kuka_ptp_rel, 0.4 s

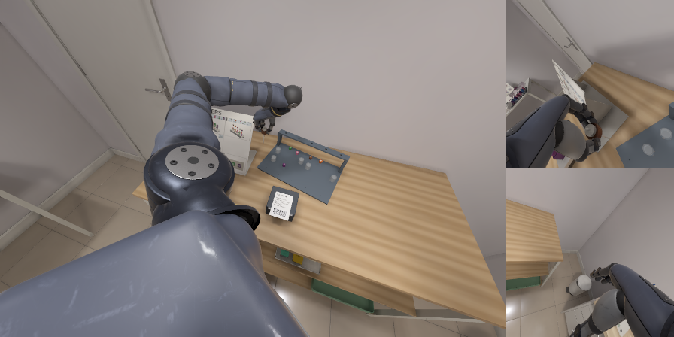R joints -52 82 100 121 95 -99 23, 352 -437 525, 0 0 -100, 100 0 0, 96, tips 15 -12 123, 21 106 124, 4 106 125, -13 107 122, -28 104 102. L joints 73 79 -85 92 -122 103 -49, 416 597 236, 0 1 -100, 46 -89 -1, 20, tips 15 -27 124, 24 -62 126, 7 -62 125, -10 -42 56, -22 -42 51. Torso joints 858. Base. Head 63 51. Camera 85 68 724, 29 56 -77, 89 -46 0

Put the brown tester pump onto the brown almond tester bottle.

L: PTP_REL {A1 -4.06, A2 12.12, A3 0.23, A4 10.24, A5 8.42, A6 2.38, A7 15.63}
L: GRIP(5.8)
